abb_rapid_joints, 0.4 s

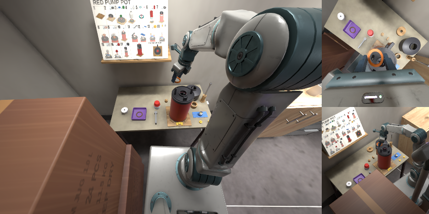R joints 6 8 12 109 10 53 -47, 514 80 1093, 17 18 -97, 74 -67 0, 48. Torso joints 511. Base. Head 2 54. Camera -4 153 1512, 58 2 -81, 4 -100 0
MoveAbsJ [5.8,7.9,12.1,108.9,9.9,53.0,-46.9], vmax, fine, tool0;
g_MoveTo 47.6;
Set_torso [510.6];
Set_base [0.0,0.0,0.0];
Set_head [2.2,54.3];

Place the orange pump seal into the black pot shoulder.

MoveAbsJ [11.0,6.8,9.2,114.2,13.0,51.0,-57.6], vmax, fine, tool0;
g_MoveTo 46.9;
